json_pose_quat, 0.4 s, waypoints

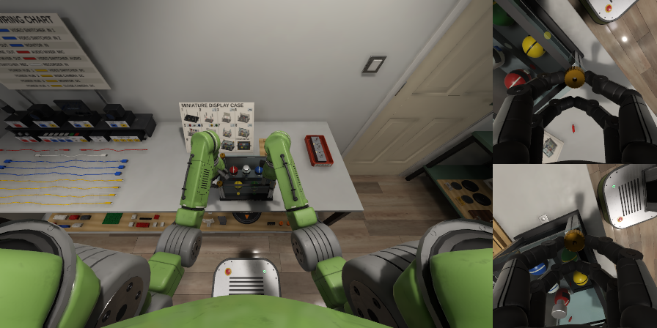R 464 -103 165, 0 0 -100, -94 35 0, 20, tips 17 -18 146, 18 18 146, -18 6 142, -18 -4 142. L 469 133 165, 0 0 -100, -71 70 0, 20, tips 19 17 147, 18 -19 146, -18 -6 142, -18 4 142. Base. Head 0 55. Camera 105 0 819, 57 0 -82, 0 -100 0
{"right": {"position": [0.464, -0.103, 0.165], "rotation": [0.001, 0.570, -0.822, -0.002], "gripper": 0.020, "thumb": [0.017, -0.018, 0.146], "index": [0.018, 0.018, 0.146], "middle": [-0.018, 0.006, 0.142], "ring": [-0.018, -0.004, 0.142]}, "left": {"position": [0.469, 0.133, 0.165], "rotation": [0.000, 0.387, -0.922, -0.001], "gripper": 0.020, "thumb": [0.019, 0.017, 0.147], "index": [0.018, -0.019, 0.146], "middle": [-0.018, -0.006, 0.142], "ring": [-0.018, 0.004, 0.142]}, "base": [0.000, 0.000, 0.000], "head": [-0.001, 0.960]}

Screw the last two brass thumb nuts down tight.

{"right": {"position": [0.467, -0.105, 0.166], "rotation": [0.000, 0.462, -0.887, -0.001], "gripper": 0.005, "thumb": [0.018, 0.003, 0.137], "index": [0.018, -0.010, 0.133], "middle": [-0.018, -0.009, 0.133], "ring": [-0.018, 0.011, 0.134]}, "left": {"position": [0.472, 0.130, 0.165], "rotation": [-0.001, 0.269, -0.963, 0.002], "gripper": 0.005, "thumb": [0.018, -0.004, 0.137], "index": [0.018, 0.011, 0.132], "middle": [-0.018, 0.010, 0.133], "ring": [-0.018, -0.011, 0.134]}, "base": [0.000, 0.000, -0.001], "head": [-0.003, 0.960]}
